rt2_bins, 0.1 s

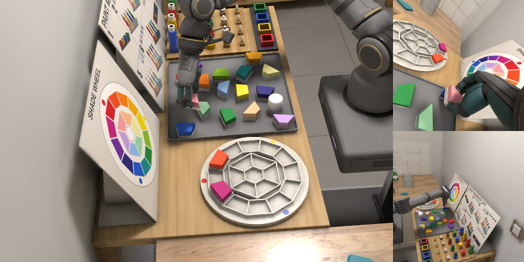R 526 71 92, 0 -1 -100, 41 91 -1, 24, tips 13 20 104, 18 57 105, 3 58 105. Base. Camera 468 880 865, 5 -67 -74, -100 2 -8

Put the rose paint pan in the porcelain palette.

0 119 146 128 128 128 101 226 128 132 126 127 126 127 128 127 127 128 128 128
